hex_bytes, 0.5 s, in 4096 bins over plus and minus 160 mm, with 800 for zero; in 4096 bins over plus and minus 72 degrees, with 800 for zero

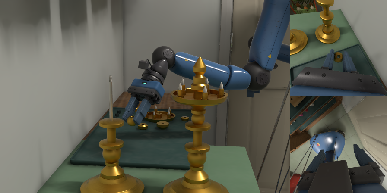R 496 388 1793, 0 100 0, 49 0 87, 94. L -37 317 1112, -43 71 -56, -80 -1 60, 30. Base. Camera 1230, 0 22 98, 100 0 0

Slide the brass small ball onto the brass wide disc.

800800800800800800000ED361B6D98AC803759CA0800800800
